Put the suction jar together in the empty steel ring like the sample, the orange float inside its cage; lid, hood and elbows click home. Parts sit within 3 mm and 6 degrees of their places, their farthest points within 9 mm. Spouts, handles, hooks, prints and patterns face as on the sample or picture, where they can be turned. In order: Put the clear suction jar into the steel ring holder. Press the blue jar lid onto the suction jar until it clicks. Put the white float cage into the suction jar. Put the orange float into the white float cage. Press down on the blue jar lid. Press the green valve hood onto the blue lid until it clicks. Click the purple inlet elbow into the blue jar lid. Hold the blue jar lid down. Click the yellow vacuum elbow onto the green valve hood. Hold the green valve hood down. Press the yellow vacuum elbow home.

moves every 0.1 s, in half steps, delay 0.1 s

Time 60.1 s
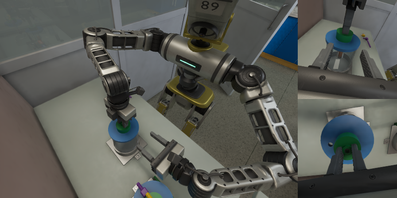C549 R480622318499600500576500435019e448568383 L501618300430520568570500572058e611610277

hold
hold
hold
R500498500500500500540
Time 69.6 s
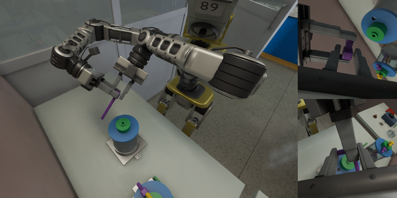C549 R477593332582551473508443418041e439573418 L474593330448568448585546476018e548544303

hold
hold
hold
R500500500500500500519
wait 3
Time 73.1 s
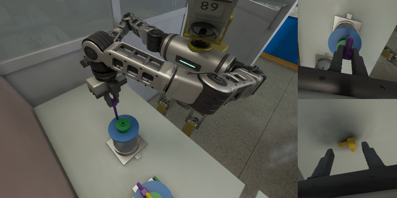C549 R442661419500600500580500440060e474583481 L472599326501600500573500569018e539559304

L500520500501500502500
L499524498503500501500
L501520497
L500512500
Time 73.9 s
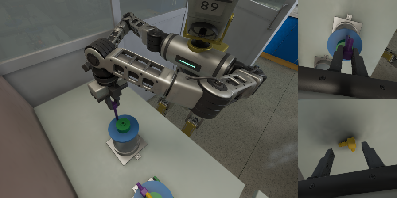C549 R442661419501600500580499439060e473583480 L472603326500600500573500569018e539561302

L500494500
L500492500
hold
hold
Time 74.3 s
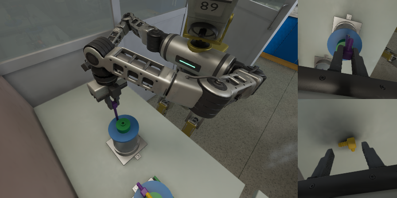C549 R442661419501600500580499439060e474583480 L472602326500600501573499569018e539561303

hold
L500502500
L501506502
L500510500
L500512500
hold
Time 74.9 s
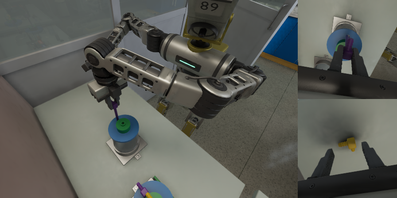C549 R442661419501600500580499439060e474583480 L472603326500600501573499569018e539561302

hold
hold
L500502500
L500494500
L500492500
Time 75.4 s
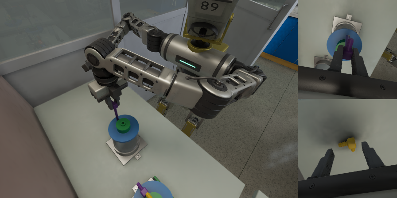C549 R442661419501600500580499439060e474583480 L472603326500600501573499569018e539561302

hold
hold
hold
L499502498
L496506497
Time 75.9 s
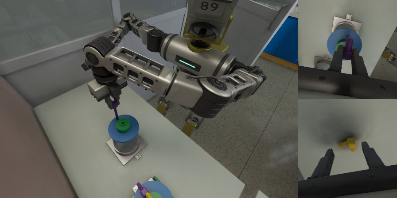C549 R442661419501600500580499439060e474583480 L472602326500600501573499568018e539561303

L497510499
L500512500
L500510500
hold
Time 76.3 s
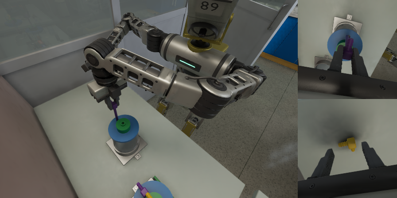C549 R442661419500600500580499439060e474583480 L472603326500600501573500569018e539561302

hold
L500502500
L500494500
hold
hold
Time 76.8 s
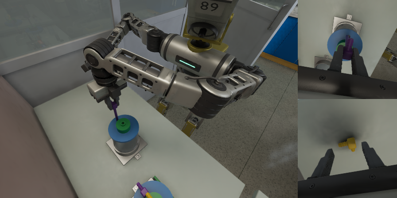C549 R442661419501600500580499439060e473583480 L472602326500600501573499569018e539561303

L500498500
hold
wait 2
L503502501
L505506502
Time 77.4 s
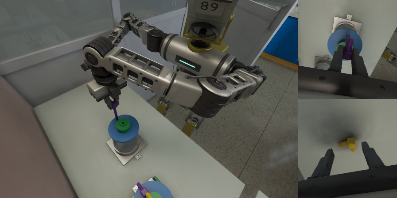C549 R442661419501600500580499439060e474583480 L472602326500600501573499569018e539561303

L503510501
L501512502
L500510500
L500510500500502500500
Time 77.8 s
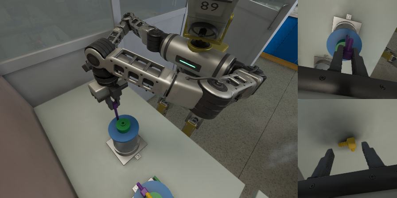C549 R442661419501600500580499439060e474583480 L473603326500600500573500569018e539561302

hold
hold
L500502500
L500494500
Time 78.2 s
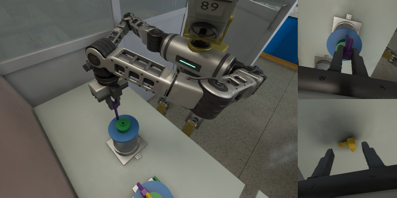C549 R442661419501600500580499439060e474583480 L473603326500600500573500568018e539561302

hold
hold
L498498501
hold
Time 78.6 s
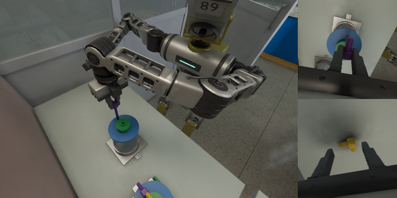C549 R442661419501600500580499439060e474583480 L472602326500600501573499568018e539561302

L500500500
hold
L501502497
L498506496
L499510498
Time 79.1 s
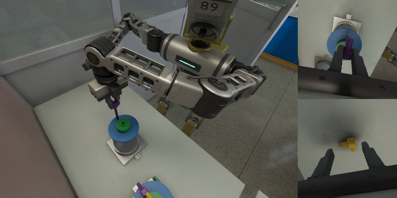C549 R442661419501600500580499439060e474583480 L472602326500600501573500568018e539561302

L500512500
hold
L500510500
hold
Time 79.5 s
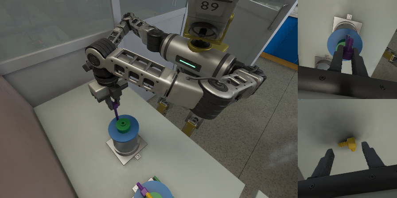C549 R442661419501600500580499439060e474583480 L472603326500600500573500568018e539561302

hold
L500502500
L500494500
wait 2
L500498500
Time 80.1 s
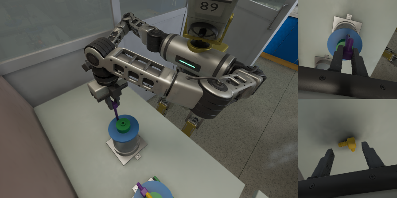C549 R442661419501600500580499439060e474583480 L472602326500600501573500568018e539561302

hold
L500500500
L498502501
L497506504
L499510503
L500512500
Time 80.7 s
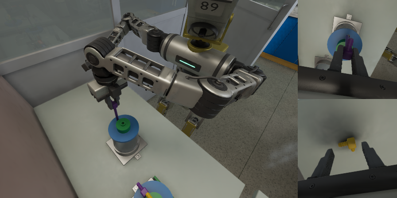C549 R442661419501600500580499439060e474583480 L472603326500600501573499568018e539561302

L499510498
hold
hold
L500502500
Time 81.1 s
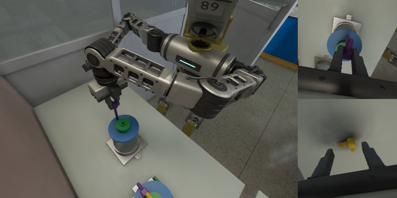C549 R442661419501600500580499439060e474583480 L472603326500600501573500568018e539561302

L500494500
hold
L500494500
hold
